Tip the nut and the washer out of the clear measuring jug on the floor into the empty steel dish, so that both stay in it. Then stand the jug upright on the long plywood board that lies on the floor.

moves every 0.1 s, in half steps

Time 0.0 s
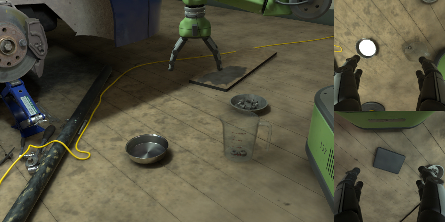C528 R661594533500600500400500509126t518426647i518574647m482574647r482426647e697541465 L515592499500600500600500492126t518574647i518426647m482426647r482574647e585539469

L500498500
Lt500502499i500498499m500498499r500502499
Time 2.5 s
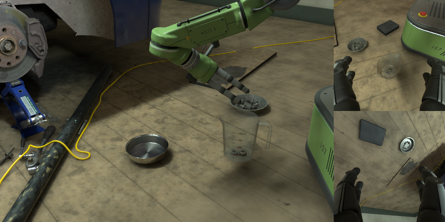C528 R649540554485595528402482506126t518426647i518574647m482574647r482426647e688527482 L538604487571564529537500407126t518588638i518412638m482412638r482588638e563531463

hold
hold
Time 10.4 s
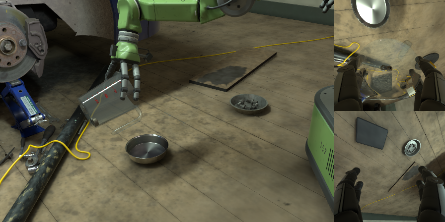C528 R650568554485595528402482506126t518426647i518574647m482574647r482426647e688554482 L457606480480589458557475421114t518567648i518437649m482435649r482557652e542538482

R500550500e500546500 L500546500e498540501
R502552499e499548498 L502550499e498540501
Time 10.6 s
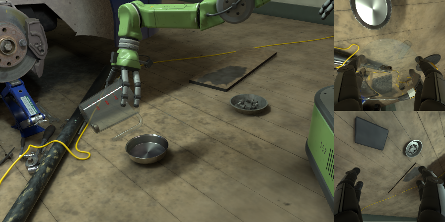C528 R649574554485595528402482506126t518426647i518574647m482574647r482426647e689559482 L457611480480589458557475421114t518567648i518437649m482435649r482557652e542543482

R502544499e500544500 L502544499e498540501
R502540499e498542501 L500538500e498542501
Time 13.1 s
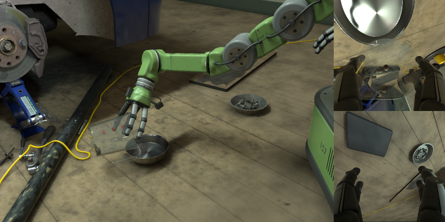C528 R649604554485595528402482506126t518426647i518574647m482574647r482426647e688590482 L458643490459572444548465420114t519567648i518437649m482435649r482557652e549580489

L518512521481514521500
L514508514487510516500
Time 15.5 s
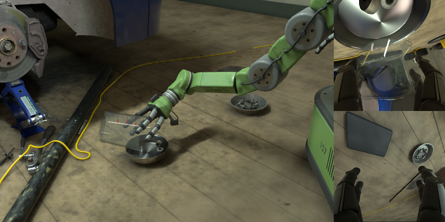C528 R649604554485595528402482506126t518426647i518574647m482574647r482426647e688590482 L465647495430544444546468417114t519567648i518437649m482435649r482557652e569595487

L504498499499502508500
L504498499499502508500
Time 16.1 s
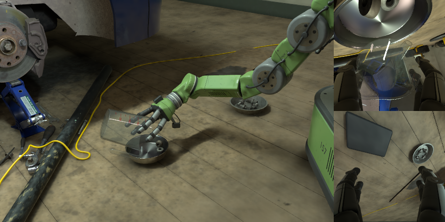C528 R649604554485595528402482506126t518426647i518574647m482574647r482426647e688590482 L467647496425537446545470416114t519567648i518437649m482435649r482557652e572597486

L506498500500502506500
L504498502500504506500
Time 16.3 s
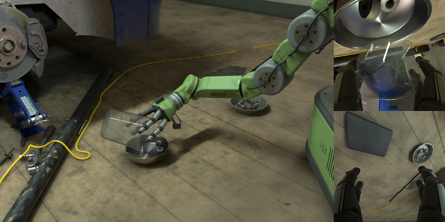C528 R649604554485595528402482506126t518426647i518574647m482574647r482426647e688590482 L467647496424536447545471416114t518567648i518437649m482435649r482557652e573598486

L503498500500502506500
L501496502
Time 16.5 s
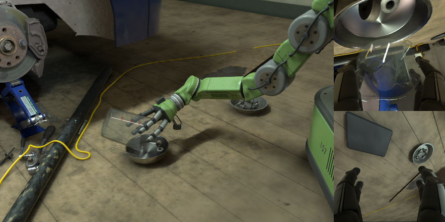C528 R649604554485595528402482506126t518426647i518574647m482574647r482426647e688590482 L467647496423535447545471416114t518567648i518437649m482435649r482557652e573598485

hold
L500496500
L500496500
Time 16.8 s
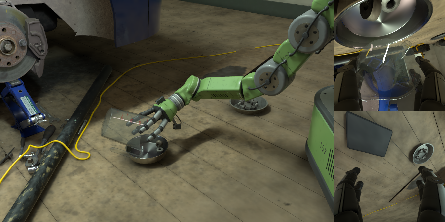C528 R649604554485595528402482506126t518426647i518574647m482574647r482426647e688590482 L467647496423535447545471416114t518567648i518437649m482435649r482557652e573598485

L504490515507500499500
L511480538514496498500
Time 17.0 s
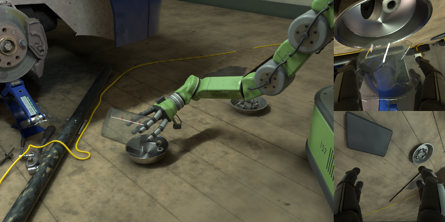C528 R649604554485595528402482506126t518426647i518574647m482574647r482426647e688590482 L468647497423536448545473415114t518567648i518437649m482435649r482557652e574598486

L522468563523494496500
L532458588533494493500
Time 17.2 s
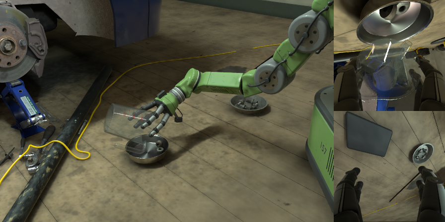C528 R649604554485595528402482506126t518426647i518574647m482574647r482426647e688590482 L470644504424541449547479414114t518567648i518437649m482435649r482557652e574598488

L540456603539494490500
L542458609542494488500
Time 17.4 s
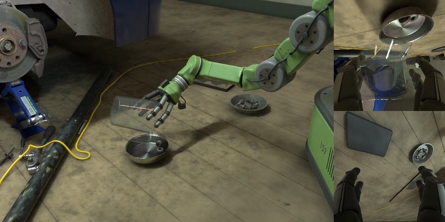C528 R649604554485595528402482506126t518426647i518574647m482574647r482426647e688590482 L474640515427551454548490413114t518567648i518437649m482435649r482557652e575597491

L545464609544494487500
L548466609544494487500
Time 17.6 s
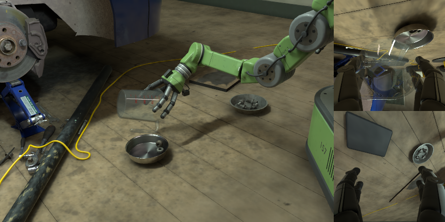C528 R649604554485595528402482506126t518426647i518574647m482574647r482426647e688590482 L478637523430558459549498413114t518567648i518437649m482435649r482557652e575595494

L550472609545494485500
L550474609547494484500
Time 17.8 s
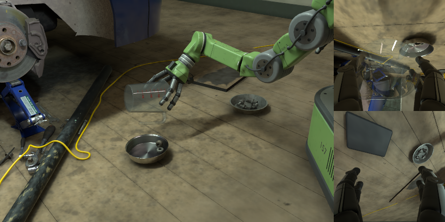C528 R649604554485595528402482506126t518426647i518574647m482574647r482426647e688590482 L484634538435570470552513416114t518567648i518437649m482435649r482557652e575593498

L553480609548492483500
L555482608547490481500
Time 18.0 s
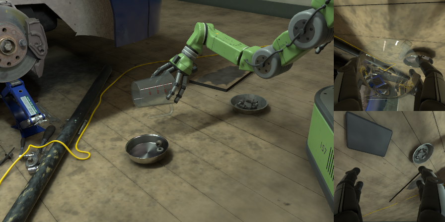C528 R649604554485595528402482506126t518426647i518574647m482574647r482426647e688590482 L490632550440578482555524420114t518567648i518437649m482435649r482557652e575591501

L558484606546490480500
L559486604547488478500
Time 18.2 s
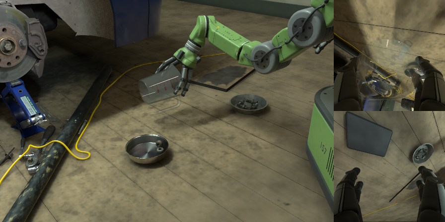C528 R649604554485595528402482506126t518426647i518574647m482574647r482426647e688590482 L495631559445583490559530425114t518567648i518437649m482435649r482557652e575588504

L562488605549486477500
L564488603547486476500
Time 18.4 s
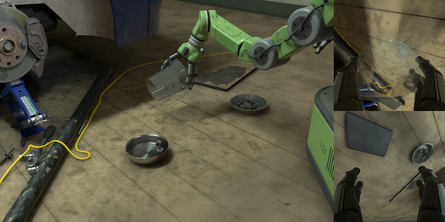C528 R649604554485595528402482506126t518426647i518574647m482574647r482426647e688590482 L501630570451587502565538434114t518567648i518437649m482435649r482557652e575587507

L567490601546484474500
L568488599546484471500
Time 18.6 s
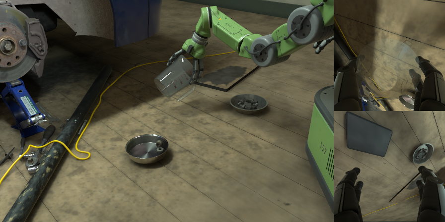C528 R649604554485595528402482506126t518426647i518574647m482574647r482426647e688590482 L508630582459590515572542445114t518567648i518437649m482435649r482557652e575585509

L570490598547482468500
L570488598547480468500
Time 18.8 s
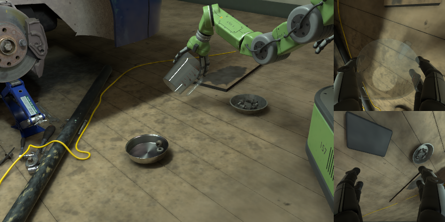C528 R649604554485595528402482506126t518426647i518574647m482574647r482426647e688590482 L516629593467590527580542456114t518567648i518437649m482435649r482557652e576584511

L573490595545478467500
L575492591544478465500
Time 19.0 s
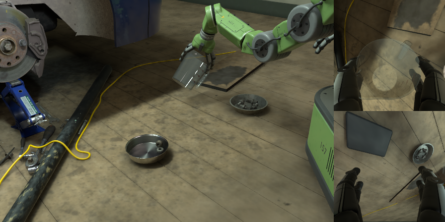C528 R649604554485595528402482506126t518426647i518574647m482574647r482426647e688590482 L526628606477587543589537473114t518567648i518437649m482435649r482557652e577583512

L575492589544478465500
L572492586543478464500
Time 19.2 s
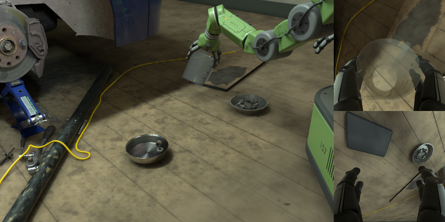C528 R649604554485595528402482506126t518426647i518574647m482574647r482426647e688590482 L532627614482584551594530483114t518567648i518437649m482435649r482557652e579583514

L574496581543476464500t499481503i501537503
L574498579541474462500
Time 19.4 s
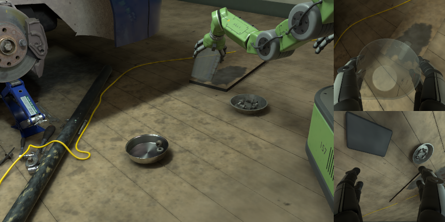C528 R649604554485595528402482506126t518426647i518574647m482574647r482426647e688590482 L539627623488577562598519494114t518567648i518437649m482435649r482557652e581583515

L574508569538474465500
L569512562535474467500
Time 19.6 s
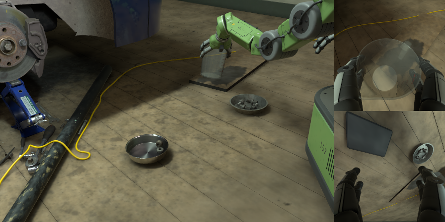C528 R649604554485595528402482506126t518426647i518574647m482574647r482426647e688590482 L548627632492569572600506506113t518567648i518437649m482435649r482557652e584583516

L554518546528478474500
L537512531520484483500
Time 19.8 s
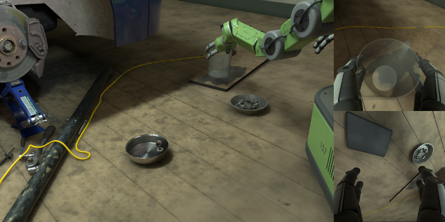C528 R649604554485595528402482506126t518426647i518574647m482574647r482426647e688590482 L556629639492560580598491516113t518567648i518437649m482435649r482557652e586584517

L519508513511492491500
L508502504
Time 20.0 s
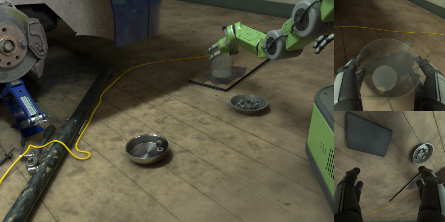C528 R649604554485595528402482506126t518426647i518574647m482574647r482426647e688590482 L558630641491557582597488519113t518567648i518437649m482435649r482557652e588584517

hold
hold
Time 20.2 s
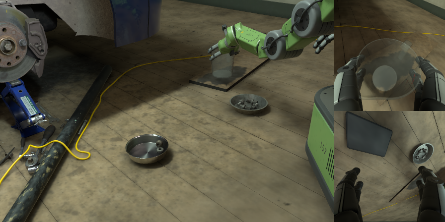C528 R649604554485595528402482506126t518426647i518574647m482574647r482426647e688590482 L558630641491557582597487519113t518567648i518437649m482435649r482557652e588584517

L506512500497496500500
L511526501496494498500
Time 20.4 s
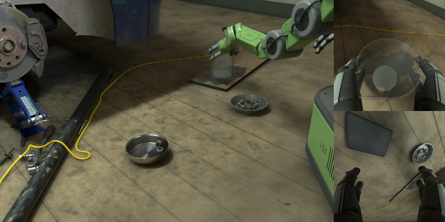C528 R649604554485595528402482506126t518426647i518574647m482574647r482426647e688590482 L558631641491557582597487520113t518567648i518437649m482435649r482557652e588584518

L513532500497494500500
L509528498498494501500
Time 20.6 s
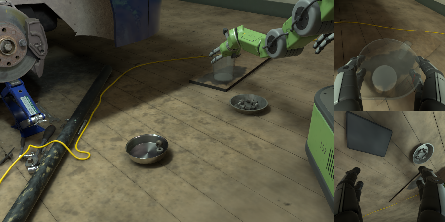C528 R649604554485595528402482506126t518426647i518574647m482574647r482426647e688590482 L560634641490558581596486522113t518567648i518437649m482435649r482557652e589583518

L506524498498494501500
L503518497
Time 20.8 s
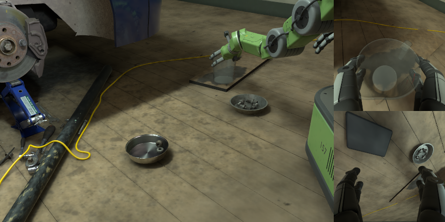C528 R649604554485595528402482506126t518426647i518574647m482574647r482426647e688590482 L560639641487559580596487525113t518567648i518437649m482435649r482557652e589583519

hold
L500500497
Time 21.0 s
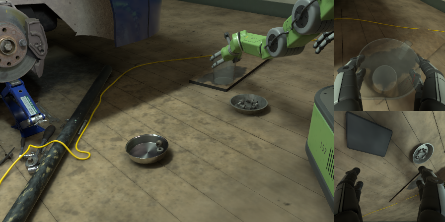C528 R649604554485595528402482506126t518426647i518574647m482574647r482426647e688590482 L561640641487559580596487526113t518567648i518437649m482435649r482557652e589582519

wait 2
Lt500491503i500519504m500514503r500481502
Lt500501500i500500501m500500501r500500501
Li500499500m500499500r500501500
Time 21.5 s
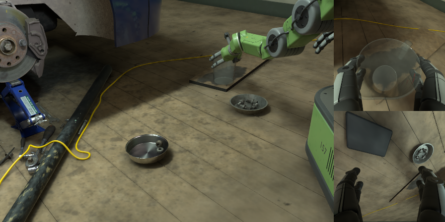C528 R649604554485595528402482506126t518426647i518574647m482574647r482426647e688590482 L560640641487559580596487526120t518570647i518434649m482434650r482560652e589583519

Lt499500500i500500501m500499500r500501500
Lt500500501i500500501m500498499
Lt500501501i500500501m500497499r500502500
Lt500507498i500494497m500492496r500512495
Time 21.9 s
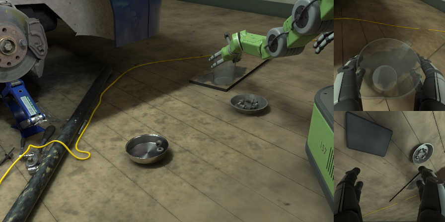C528 R649604554485595528402482506126t518426647i518574647m482574647r482426647e688590482 L560640641487559580596487526124t518572647i518432649m482433649r482561651e589582519

Lt500507497i500491496m500492497r500517493
Li500489495r500513494
